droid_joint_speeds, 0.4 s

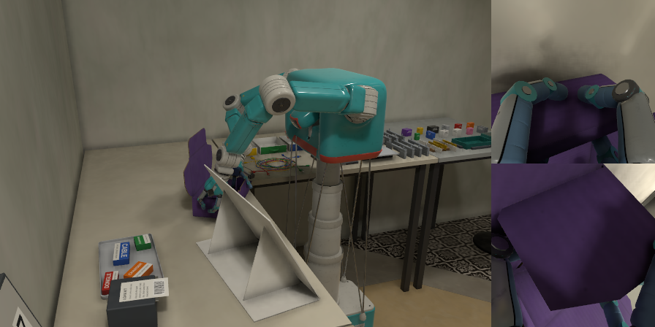R joints 52 47 -89 114 -5 -32 73, 421 -52 861, 51 66 -54, 33 44 84, 63, tips 0 -37 120, 96 0 109, 0 40 123, -89 0 115. L joints 102 27 -134 86 87 -18 -79, 541 118 863, 33 -19 -92, 92 29 27, 12, tips 0 15 119, 16 0 120, 0 -10 116, -10 0 117. Torso joints 496. Base. Camera 837 1508 1538, -28 -90 -34, -95 31 -1

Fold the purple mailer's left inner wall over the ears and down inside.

[0.00, 0.00, 0.00, 0.00, 0.00, 0.01, 0.00, 0.34, 0.000, 0.000, 0.000, 0.000, 0.000, 0.000, 0.000, 0.000, 0.000, 0.000, 0.000, 0.000, -0.13, 0.06, 0.19, -0.10, 0.10, -0.13, -0.31, 1.00, 0.000, -0.004, 0.005, -0.007, 0.000, -0.002, 0.003, 0.006, -0.001, 0.001, 0.000, 0.006, 0.001, 0.000, 0.000, 0.000]
